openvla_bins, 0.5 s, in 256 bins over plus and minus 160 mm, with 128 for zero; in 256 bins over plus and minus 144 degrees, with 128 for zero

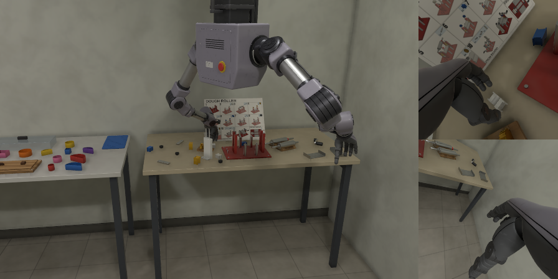R 578 79 1522, 0 94 34, 55 -28 79, 96, tips 15 -12 123, 26 105 124, 5 106 125, -16 106 122, -40 102 103. L 28 3 2261, 0 96 27, -31 26 -92, 50, tips 15 -14 125, 23 -79 126, 5 -80 125, -14 -79 122, -35 -80 109. Base. Camera 822, 0 -94 -34

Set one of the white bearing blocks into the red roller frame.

128 128 128 128 128 128 255 128 128 128 128 128 128 128 128 128 128 128 128 128 128 128 128 125 124 122 155 139 134 128 128 128 128 128 128 128 128 128 128 128 128 128 128 128 128 128 128
